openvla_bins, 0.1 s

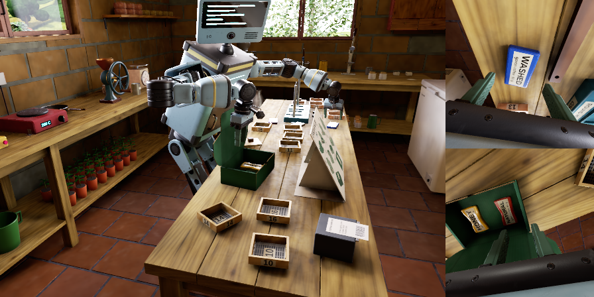R 71 -29 1279, -5 91 40, -49 33 -81, 40. L 713 -205 2057, 18 76 63, -87 -16 46, 85. Base. Camera 1406, -2 -93 -37

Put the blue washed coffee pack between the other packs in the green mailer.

128 128 128 128 128 128 93 130 139 135 128 128 128 197 128 128 128
